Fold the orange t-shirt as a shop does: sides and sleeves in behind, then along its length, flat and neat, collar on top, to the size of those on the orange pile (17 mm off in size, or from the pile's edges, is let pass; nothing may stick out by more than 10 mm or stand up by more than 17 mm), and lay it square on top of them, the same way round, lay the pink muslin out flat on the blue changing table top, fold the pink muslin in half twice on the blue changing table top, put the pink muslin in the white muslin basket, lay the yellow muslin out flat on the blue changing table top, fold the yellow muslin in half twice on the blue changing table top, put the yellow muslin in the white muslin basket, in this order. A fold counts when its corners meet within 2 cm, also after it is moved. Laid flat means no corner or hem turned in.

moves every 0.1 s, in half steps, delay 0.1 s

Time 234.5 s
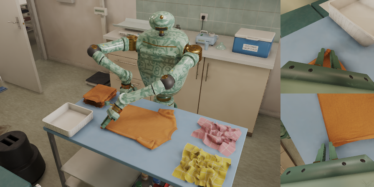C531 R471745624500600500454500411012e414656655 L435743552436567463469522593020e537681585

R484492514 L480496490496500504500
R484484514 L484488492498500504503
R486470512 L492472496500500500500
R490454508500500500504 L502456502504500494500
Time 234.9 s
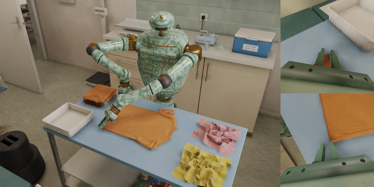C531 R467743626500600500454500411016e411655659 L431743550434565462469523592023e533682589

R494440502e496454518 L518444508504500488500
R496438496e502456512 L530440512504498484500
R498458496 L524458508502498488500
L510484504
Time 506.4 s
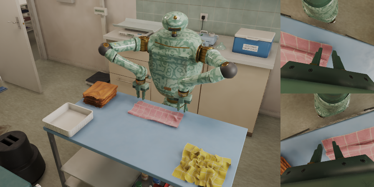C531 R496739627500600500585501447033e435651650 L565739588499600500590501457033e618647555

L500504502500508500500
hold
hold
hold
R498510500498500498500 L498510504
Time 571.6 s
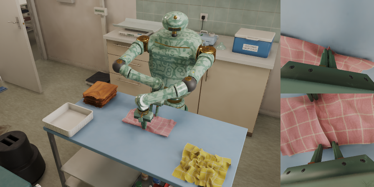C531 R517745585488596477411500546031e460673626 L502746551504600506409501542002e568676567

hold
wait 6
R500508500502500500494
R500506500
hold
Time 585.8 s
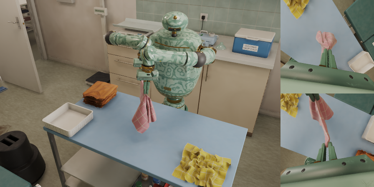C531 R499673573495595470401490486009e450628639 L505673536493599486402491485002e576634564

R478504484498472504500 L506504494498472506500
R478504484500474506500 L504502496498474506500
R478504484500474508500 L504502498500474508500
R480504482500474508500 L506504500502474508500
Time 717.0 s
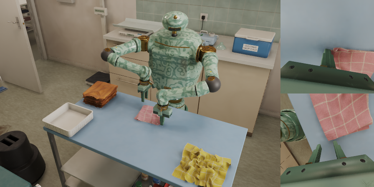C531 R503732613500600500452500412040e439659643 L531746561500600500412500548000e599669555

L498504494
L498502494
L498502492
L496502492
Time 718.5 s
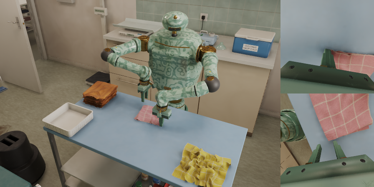C531 R503732613500600500452500412040e439659643 L529746558500600500412500548000e598669556

L496502494
hold
L498504498
hold
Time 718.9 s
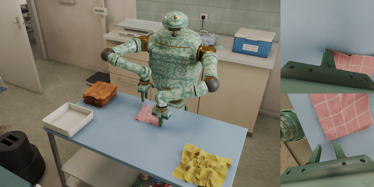C531 R503732613500600500452500412040e439659643 L528746557500600500412500548000e597669556

hold
L498488500
L496478502498500500500
L490476506
L482482512
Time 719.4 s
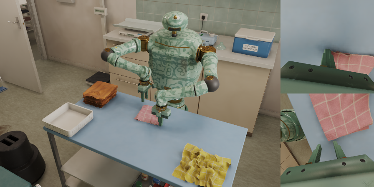C531 R503732613500600500452500412040e439659643 L528744557500600500412500548000e597668555

L476490514
L474500516
L484502510
L494500504
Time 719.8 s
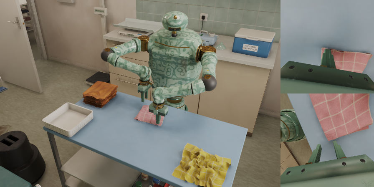C531 R503732613500600500452500412040e439659643 L523742560500600500412500548000e592667556

hold
hold
L500504500
L502508500
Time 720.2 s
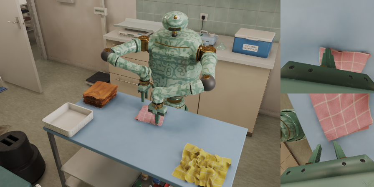C531 R503732613500600500452500412040e439659643 L522743560500600499412500548000e592668556

L502508498
L502508496
L502508498
L502508498
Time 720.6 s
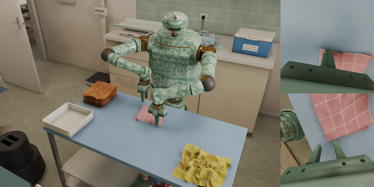C531 R503732613500600500452500412040e439659643 L523744559500600499412500548000e592668556

hold
hold
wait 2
L502502500
L502504500
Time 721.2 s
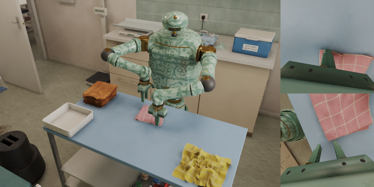C531 R503732613500600500452500412040e439659643 L523745559500600499412500548000e592669556

L500506502
L500504502
L500504500
hold
hold
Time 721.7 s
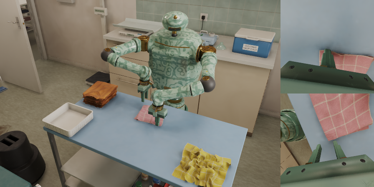C531 R503732613500600500452500412040e439659643 L523746559500600500412500548000e592669557

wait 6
R496500496 L502486500500498500500
R492500490 L502470500
R492498486 L504466500502494500500
R492498486 L506472500502490500510
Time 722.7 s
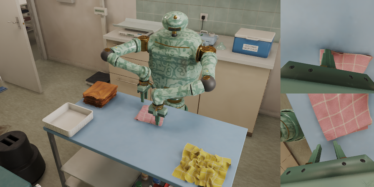C531 R502733612500600500452500412040e439659643 L523743559500600500412500547000e592668556

R492498482 L510478502500484500507
R490500480 L516480504500478500500
R490500478 L524482504500474500505
R488500478 L532484506500472500508
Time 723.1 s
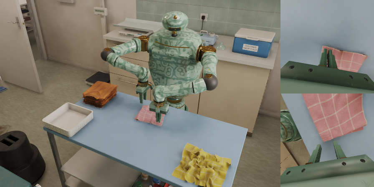C531 R500732608500600500452500412040e439659643 L525738559500600500407500537004e595666555

R488500474 L538486510500472500500
R488502474 L540486514500470500504
R488502472 L544488516500468498500
R488504470 L546490518500468498504
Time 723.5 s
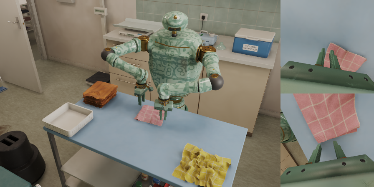C531 R497733602500600500452500412040e440658642 L533735561499600500401499516016e603665554

R488504468 L542492520500468500500
R488504468 L536494524502466500503
R490504468 L530496526502464498500
R492504468 L526496526500464498503
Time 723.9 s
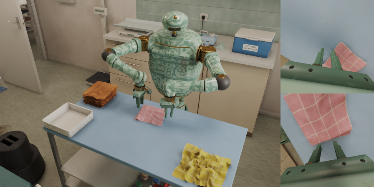C531 R495734596500600500452500412040e441659641 L541733565499600500400499492023e612665555

R492506470 L524496528500466498500
R494506472 L522496528500468500503
R498506474 L520498530500466500500
R500506474 L518498530500466500503
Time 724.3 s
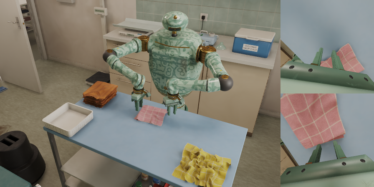C531 R493735589500600500452500412040e443659638 L547732571500600500406500467029e617667555

R504508476 L516498532502468498500
R506510476 L514498532502470498500
R508512478 L510498532500470500500
R510514478 L510498530500472500505
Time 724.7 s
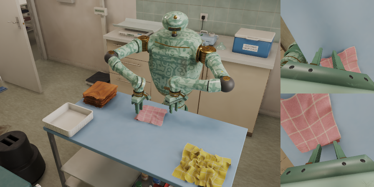C531 R494737584500600500452500412040e447661635 L550732577500600500417500445032e619669556

R510516480 L508498530500474500500
R508516486 L506498528500476500500
R506516492 L504500528500478500500
R502516498 L504500526500480498503
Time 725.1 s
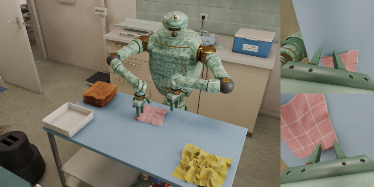C531 R496740579500600500452500412040e450663632 L552732583499600500429500429037e619672556

R500514500 L502498524500482500500
R500514500 L502498522500484500500
hold
L500500504
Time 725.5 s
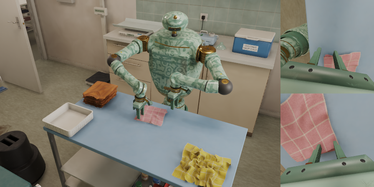C531 R496744579500600500452500412040e451666631 L552732589500600500440500420040e617674557

hold
hold
R500500502
R500502502
R500502500500502500500
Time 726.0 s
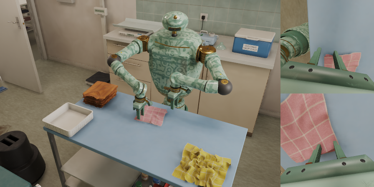C531 R496744579500600500452500412040e451666631 L552732589500600500440500420040e617674557

R500502500
R500502500
R500504502
R500504502
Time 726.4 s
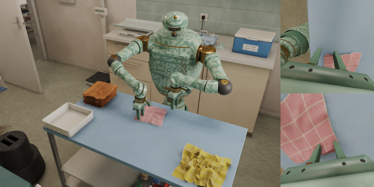C531 R496745579500600500452500413040e451666631 L552732589500600500440500420040e617674557

hold
R500502500
R500504500
hold
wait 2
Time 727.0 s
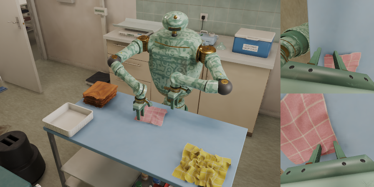C531 R496746579500600500452500412040e451667631 L552732589500600500440500420040e617674557

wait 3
R500502502
R498502502
R496502504
R494502506
R492504506
R492502506
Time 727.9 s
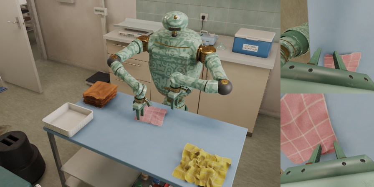C531 R495746579500600500452500412040e451667632 L552732589500600500440500420040e617674557

R492502506
R492504506
R494502506
R494502506
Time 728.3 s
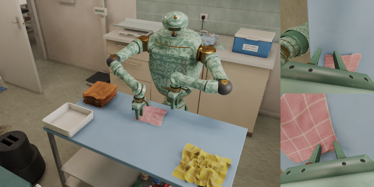C531 R494746580500600500452500412040e450666633 L552732589500600500440500420040e617674557

R494504506
hold
hold
hold
L490502502500496500497
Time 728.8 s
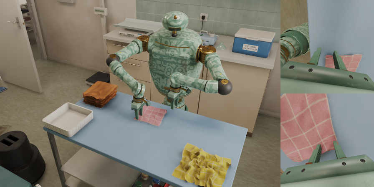C531 R493746581500600500452500412040e449666633 L552732589500600500440500420040e617674557

L478506504500494500494
L470510506500492500500
L466514506500492500495
L464518504500492500500
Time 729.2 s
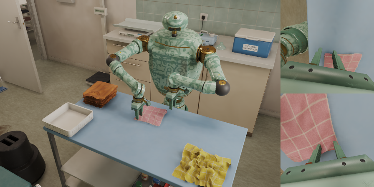C531 R493746581500600500452500412040e449666633 L547733589500600500444500417029e611677557

L462520504500490500495
L460520504500490500500
L460522504500492500496
L466524502500494500500
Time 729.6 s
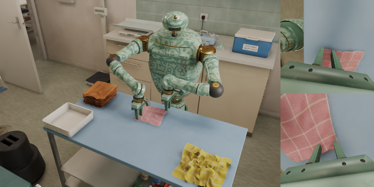C531 R493746581500600500452500412040e449666633 L540737590500600500449500414024e604680558

L472524502500494500500
L482524502
L492522504
L498514502
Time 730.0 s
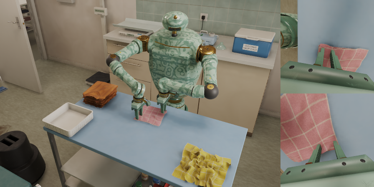C531 R493746581500600500452500412040e449666633 L534743591501600501453501412020e599684560

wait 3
R498502502
hold
L500502502
hold
R498504502 L502504500
hold
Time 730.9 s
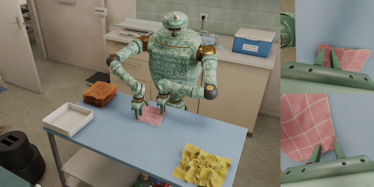C531 R493746581500600500452500412040e449666633 L534745591500600500453501412020e599685560

hold
L500502502
hold
R498502502
hold
hold
R500504502 L500504502
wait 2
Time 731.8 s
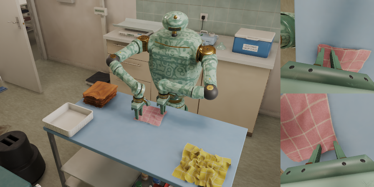C531 R493746581500600500452500412040e449666633 L534745591500600500453501412020e599685560

hold
R498502502
R498502504 L504502504
hold
R498504504 L504504506
R498504506 L504504506
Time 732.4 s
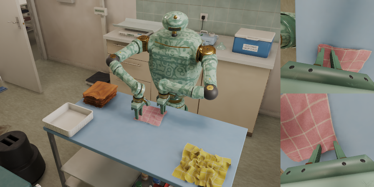C531 R493746581500600500452500412040e449666633 L534745591500600500453501412020e599685560

R498502506 L504504508
R498502506 L504504508
hold
R500504504 L504504506
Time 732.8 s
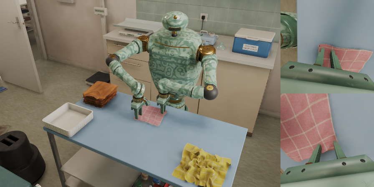C531 R493746581500600500452500412040e448666634 L534744592500600500453500412020e599685560

R500504504
L504504504
R498502504
hold
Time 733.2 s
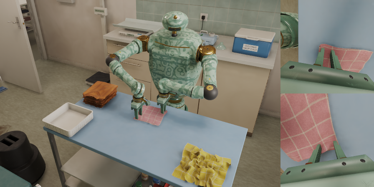C531 R493746582500600499452499412040e448666634 L535744593500600501453501412020e599685560

hold
hold
R500496502500500496500 L504488500
R500488502498500492500 L504474500498502500497
R500482502494500490500 L502470496498502502500
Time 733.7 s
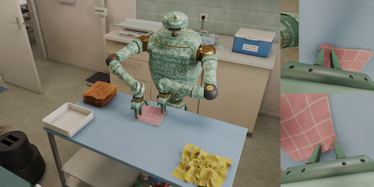C531 R492745582501600500452500412040e447666635 L535744593501600501453501412020e599685560

R500480500494500488500 L504476488498500502496
R500482500494498486500 L504484472
R502486500492498486497 L500488454500500500496
R502490500492500486500 L496490438
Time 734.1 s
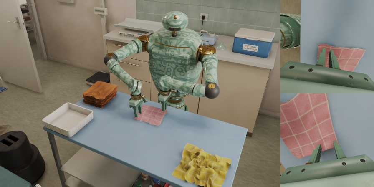C531 R492742582510599496452501412040e443666639 L536739590499600499452499412013e601681558

R502492500490500484497 L490492430
R504496500490500482500 L480496434
R504496498490502482500 L472498440
R506496496492500482500 L464500446
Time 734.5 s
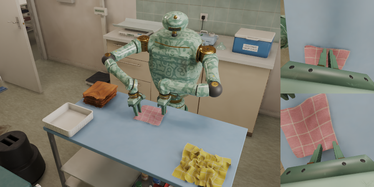C531 R493740582523597488452500412034e438670646 L533737574500600500452500412008e602678557

R508496494490500482494 L460502450500500500492
R510498492490500482500 L458504450
R512500492490500484494 L456506452
R512500490492500484500 L460508458498500502500
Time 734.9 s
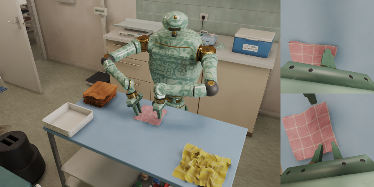C531 R494740580534593482452501412028e437673649 L525738564501600500452501412000e597677557

R516502488492500484495 L466510466
R516504484494500490500 L466516478
R514508484496500494500 L466524488
R512510488 L476528494
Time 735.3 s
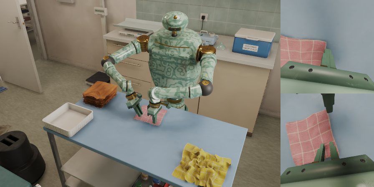C531 R498740577543587477452501412017e438678650 L516741557500600500452500412000e587678560

R506514494 L490526498
L498516500
R502502500
hold
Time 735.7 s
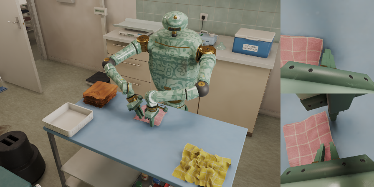C531 R499743576544587477453501412017e439679650 L514746556500600500452500412000e585680561

hold
L502496502
L504494504
L504496506
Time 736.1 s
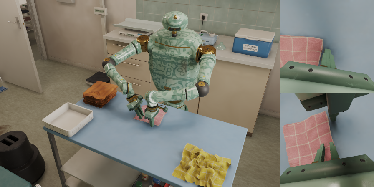C531 R499743576544587477452501412017e439679650 L514745556500600500452500412000e586680561

L504498508
L504500508
L506498508
L506498508
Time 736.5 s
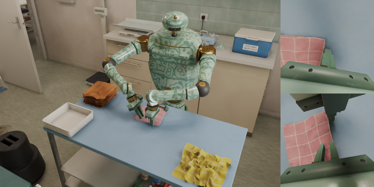C531 R499743576544587477452501412017e439679650 L515745558500600500452499412000e586680561

L504500508
L504500506
L502500506
L502498504
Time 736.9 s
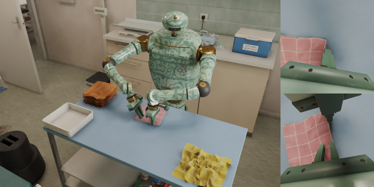C531 R499743576544587477452501412017e439679650 L516745559500600500452499412000e587680560

hold
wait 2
L500500500
L500504500
L500508502
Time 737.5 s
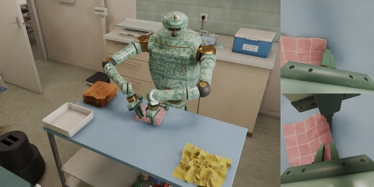C531 R499743576544587477452501412017e439679650 L516745559500600500452500412000e588680560

L500508502
L500508502
hold
hold
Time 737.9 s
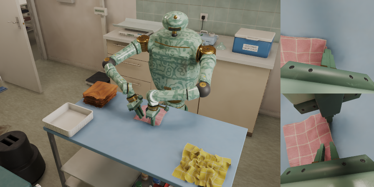C531 R499742576544587477453501412017e439679650 L516746559500600499452499412000e587681561

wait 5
L502506502
hold
hold
R498504500498502500500
R498508498
hold
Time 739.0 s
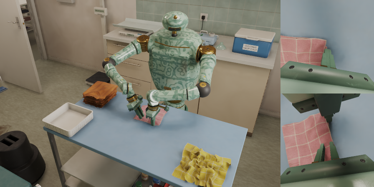C531 R499743576544587476452500412017e438679650 L516746559499600500452499412000e587681560

hold
L500508502
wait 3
R500502500
hold
R500504500
